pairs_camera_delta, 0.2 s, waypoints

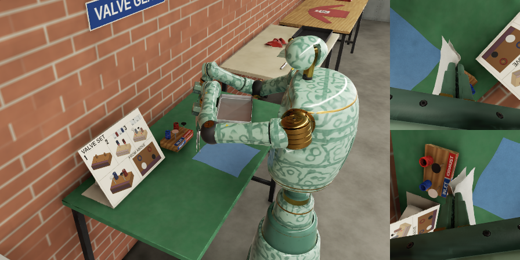R 23 -130 1894, -25 81 53, 97 22 12, 2. L 19 -10 1708, -25 82 52, -97 -21 -13, 2. Base. Camera 1151, 0 -84 -54

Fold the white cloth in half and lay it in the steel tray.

R: position x=+1 y=+0 z=+1 rotation rx=+0.0 ry=-0.1 rz=+0.0 grip=-1 | L: position x=+0 y=-1 z=+1 rotation rx=-0.2 ry=+0.3 rz=+0.3 grip=-1 | base forward=+4 left=-42 turn_left=-0.9
